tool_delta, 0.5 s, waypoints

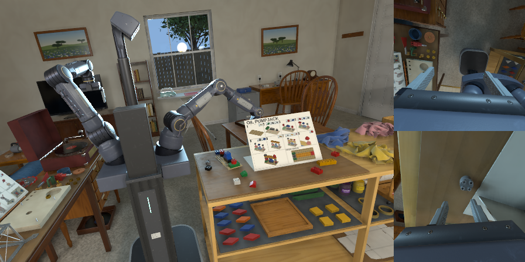R 307 592 1313, -20 97 -14, 56 0 -83, 48. L -685 198 1346, 0 100 0, 98 0 21, 110. Base. Camera 661, -4 33 94, 99 11 0

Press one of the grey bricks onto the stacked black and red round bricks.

R539521500500498497500 L500500500 B500500500
